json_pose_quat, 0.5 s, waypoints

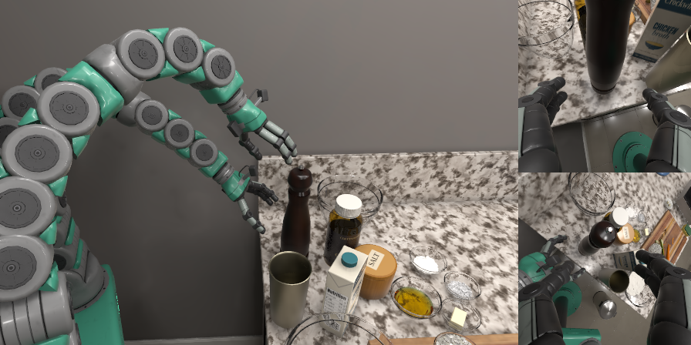R 574 6 371, 52 -17 -84, 33 -87 37, 88, tips 0 -53 145, 12 52 147, -12 52 147. L 584 54 159, 56 -47 -68, -64 -77 0, 111, tips 0 65 146, 12 -63 147, -12 -63 147. Camera 248 -605 772, 36 76 -55, 90 -43 0
{"right": {"position": [0.574, 0.006, 0.371], "rotation": [0.145, 0.935, 0.213, 0.243], "gripper": 0.088, "thumb": [0.000, -0.053, 0.145], "index": [0.012, 0.052, 0.147], "middle": [-0.012, 0.052, 0.147]}, "left": {"position": [0.584, 0.054, 0.159], "rotation": [0.136, 0.863, -0.310, 0.375], "gripper": 0.111, "thumb": [0.000, 0.065, 0.146], "index": [0.012, -0.063, 0.147], "middle": [-0.012, -0.063, 0.147]}}

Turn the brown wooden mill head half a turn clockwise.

{"done": true}
